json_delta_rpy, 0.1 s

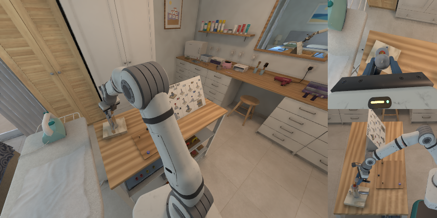R 654 265 207, 42 27 -87, 53 -85 -1, 41. Base. Camera 3 119 683, 72 -27 -64, -35 -94 0

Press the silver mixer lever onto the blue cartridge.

{"arm": {"position": {"x": 7.4, "y": 5.1, "z": -2.3}, "rotation": {"roll": 0.0, "pitch": 0.0, "yaw": -0.4}, "grip": 0.28}}
